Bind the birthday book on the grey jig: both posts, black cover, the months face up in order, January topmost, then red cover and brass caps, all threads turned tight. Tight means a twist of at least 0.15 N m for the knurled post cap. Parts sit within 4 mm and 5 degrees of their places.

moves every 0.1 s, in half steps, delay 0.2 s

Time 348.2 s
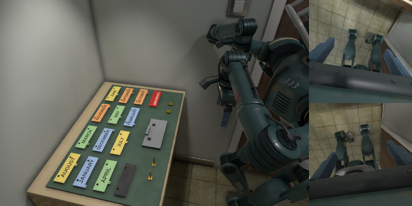C539 R584633455499600500510501600110e576612522 L560638403500600500509500600110e563596329

hold
B501500503
B505499510
B511498521
B517498532
B522498542
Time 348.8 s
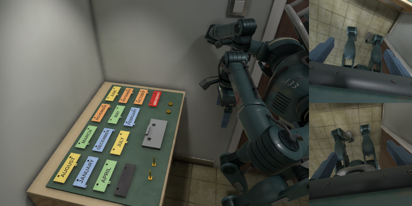C539 R583633455499600500508501600110e574612521 L559638401500600500507500600110e564596328

B526497551
B530497559
B533497566
B536497571
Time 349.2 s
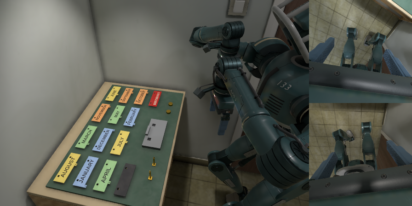C539 R568633447499600499494501600110e554612513 L553638391500600500494500600110e566596321

B539497575
B540497578
B541497580
B541496580
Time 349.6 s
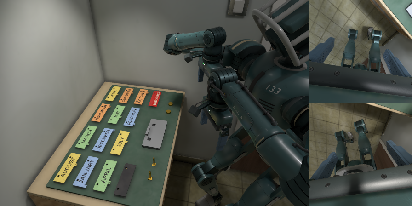C539 R548633432500600499473501596110e521612494 L545638374500600500472500596110e574596308

B540496579
B538497576
B536497571
B534497566
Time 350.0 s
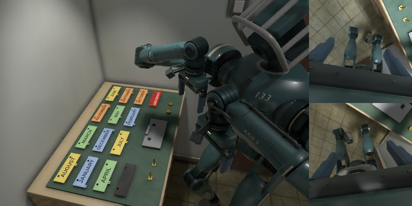C539 R531633411500600499451501587110e489612464 L541638353500600500450500587110e585596296

B530497559
B526498551
B521498541
B516498532
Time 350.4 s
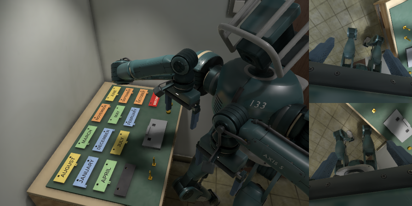C539 R520633390500600499435501576110e469612434 L542638336500600500434500576110e596596288

B511498522
B505499511
hold
hold
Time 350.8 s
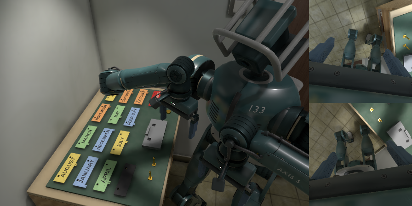C539 R517633381500600499429500570110e461612417 L543638329500600500428500570110e602596285

hold
hold
hold
hold
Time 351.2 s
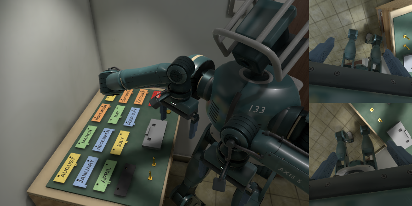C539 R518633381500600499429501570110e461612416 L543638329500600500428500570110e603596285

R500498500 L500498500
R500492500e500492500 L500492500e500492500
R500478500e500478500 L500478500e500478500
R500464500e500464500 L500464500e500464500
R500452500e502454499 L500452500e500456500
R500448500e501452497 L500450500e500454500
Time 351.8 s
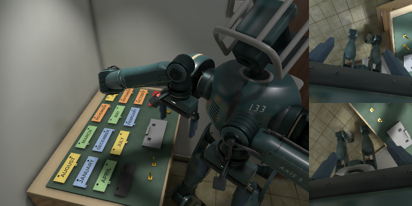C539 R518631381500600499429501570110e461609416 L543636329500600500428500569110e603594285

R500452500e502454499 L500452500e500454500
R500456500e500456500 L500454500e500456500
R500458500e500456500 L500458500e500456500
R500454500e500454500 L500456500e500454500
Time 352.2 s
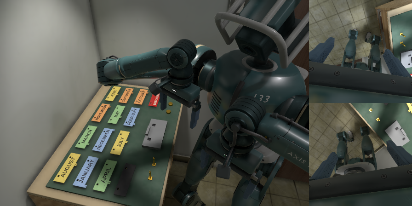C539 R518620381500600499428500570110e461599416 L543625329500600500428500569110e603584286

R500456500e500456500 L500456500e500456500
R500458500e500458500 L500456500e500458500
R500460500e500460500 L500460500e500460500
R500464500e500462500 L500464500e500462500
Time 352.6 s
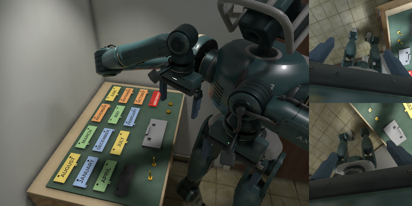C539 R518610381500600499429501570110e461590416 L543616329500600500428500570110e603575286

R500476500e499470503 L500476500e499466498
R500490500 L500490500
hold
hold
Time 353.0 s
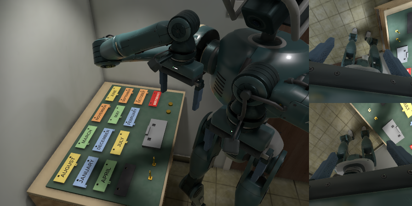C539 R518603381500600499429501570110e461582416 L543608329500600500428500570110e603566285

hold
hold
hold
R502500499
R506500500499500496500
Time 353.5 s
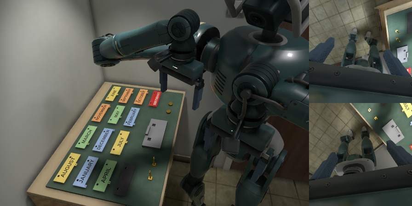C539 R518603381500600499429501570110e461581416 L543608329500600500428500570110e603566285

R513502500499500490500
R519504500499502485500
R525504498498502482500
R531502498498502477500
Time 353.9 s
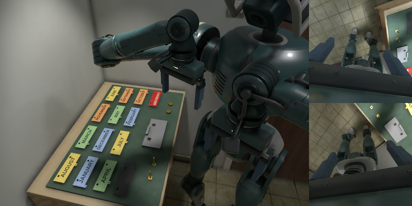C539 R519603381505600499429504570110e461582416 L543608329500600500428500570110e603566285

R537500498498502471500e494518515
R544496498497504467500e496522512
R547492496496506463500e494528515
R552488497496506459500e496534514
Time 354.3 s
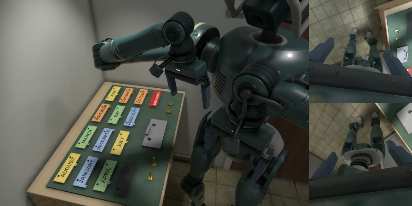C539 R527603380523597497432518571110e460586418 L543608329500600500428500569110e603566285

R554482496499508454500e495536521
R554470496497510450500
R553462494498512446500
R551452493499512443500e500544523
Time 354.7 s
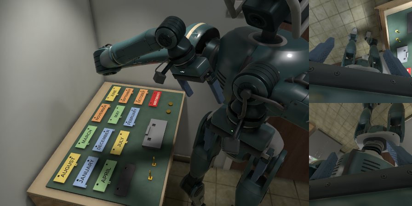C539 R538600379552585493446540574110e459592421 L543608329500600500428500569110e603566285

R545440491501514441500e499542528
R538430489503518435500e502542531
R527422486508520432500e504546535
R512412487513522428500
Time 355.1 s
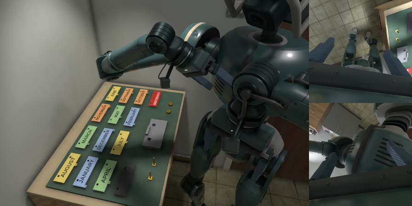C539 R549589378582556485475558578110e459601426 L543608329500600500428500570110e603566285

R497402486520524423500
R480396486530522415500
R459392487544518406500
R435392489561510396500
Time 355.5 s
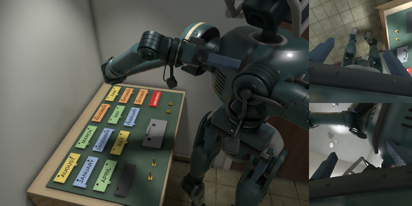C539 R550569375596508473520549585110e461611433 L543608329500600500428500570110e603566285

R416402491578496388500
R406422490586478388500
R402444487587464389500
R404464485583456391500
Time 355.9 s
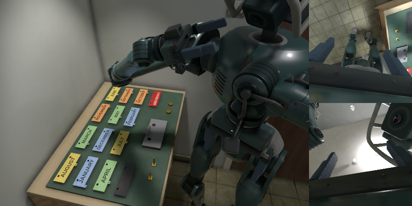C539 R536547373579455459536479591110e464621443 L543608329500600500428500570110e603566285

R407482483578450390500
R405500478574446390500
R401524471572444384500
R394552463570448378500
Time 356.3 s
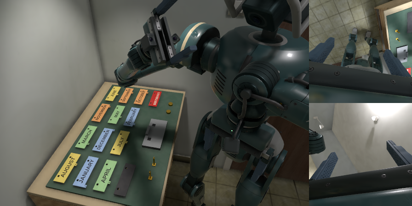C539 R515541369546432443465427558110e469627452 L543608329500600500428500570110e603566285

R390586458570462378500e542540541
R391616460565482395500e547538545
R397640470559506420500
R404654485556522449500e556536544
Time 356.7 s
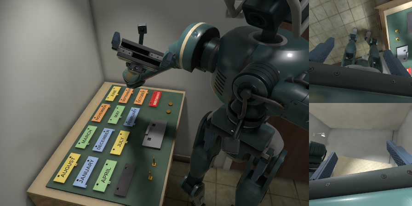C539 R493555361510445417404472507110e476635460 L543608329500600500428500570110e603566285

R411664501557530470500e557532544
R420670519562532483500e559526543
R432672536564530490500e561520542
R444672553566524494500e562514544
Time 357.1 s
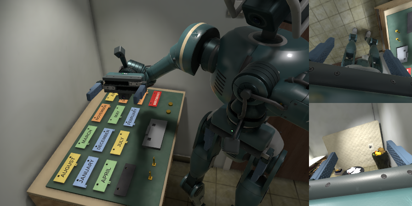C539 R473589359481485403402503519110e488642470 L543608329500600500428500569110e603566285

R458668569566520494500e560508545
R474662583565514492500e557502544
R488652593564510490500e557498542
R500642604561506487500e556492540
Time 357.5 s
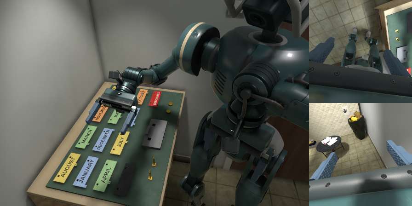C539 R462625371465532412406494535110e501645480 L543608329500600500428500570110e603566285

R513628610559504486500e556490538
R522616613556502485500e552486535
R529602613554500484500e549484532
R533588613548498481500e546482529
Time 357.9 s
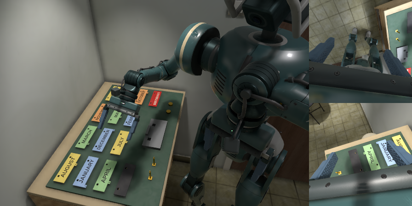C539 R463654394467569436407487534110e514644489 L543608329500600500428500570110e603566285

R539576611544498480500e545482527
R543562606542498481500e540482524
R543550599538498482500e537480521
R542538591534496482500e534480518
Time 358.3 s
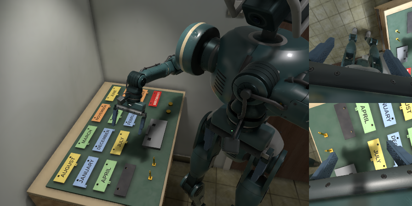C539 R470672418478591464405488528110e526640496 L543608329500600500428500570110e603566285

R542530583528498484500e533480516
R538524572524498485500e526482514
R532516563523498486500e521486512
R528510552519498487500e516488509
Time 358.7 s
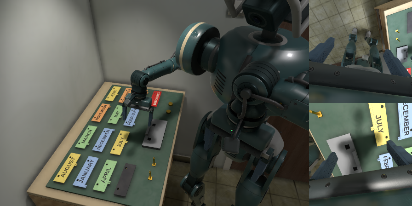C539 R479680438491599486403494524110e534635500 L543608329500600500428500570110e603566285

R522508539514500491500e515492506
R516506528508500493500
R510502516505500496500
R505500507
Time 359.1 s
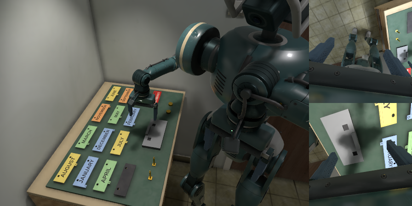C539 R485682448499600498403499523110e538633502 L543608329500600500428500570110e603566285

hold
hold
R502502489500500500460
R505506477500500500460
R510510456500498500460
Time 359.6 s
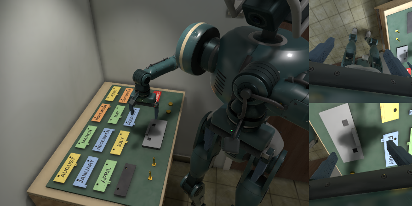C539 R485683450500600500403500523110e539632503 L543608329500600500428500570110e603566285

R516514435500498500460
R520518419500498500460
R524522409499498498460
R524522405499498498460
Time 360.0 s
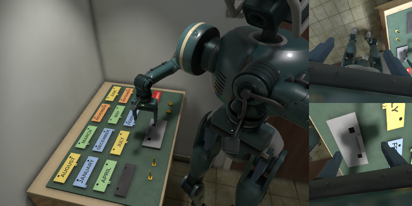C539 R488685441500600500403500522083e534636500 L543608329500600500428500570110e603566285

R524520405499498498461e461560431
R526520404499496498500e471560423
R526520404e478554419
R523520414500498500500e485546425
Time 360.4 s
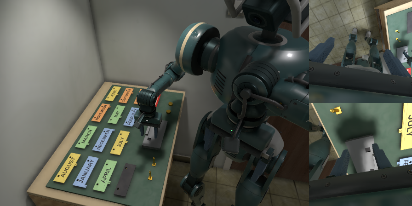C539 R492689421500600500402500521047e524647488 L543608329500600500428500570110e603566285

R519516428
R515510450
R510506469
R506504485
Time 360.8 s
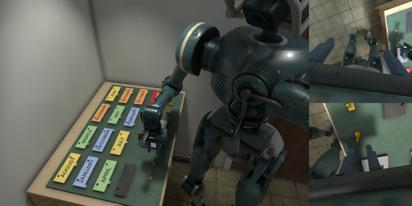C539 R497693403500600501402500520026e520657472 L543608329500600500428500570110e603566285

R501502496498498501500
R500500500
hold
R498500501
